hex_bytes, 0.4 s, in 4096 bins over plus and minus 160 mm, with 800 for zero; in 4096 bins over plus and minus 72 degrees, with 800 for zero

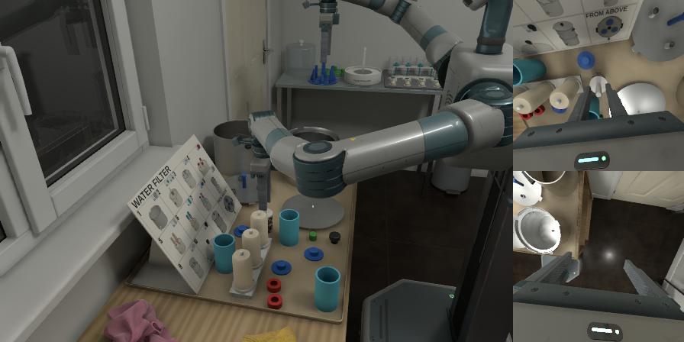R 268 386 1659, 0 100 0, 25 0 97, 128. L 6 683 1044, 0 100 0, 25 0 97, 34. Base. Camera 790, -1 48 88, 100 3 0

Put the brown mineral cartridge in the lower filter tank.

8008008008008008000008038067FC800800800FEF800800800
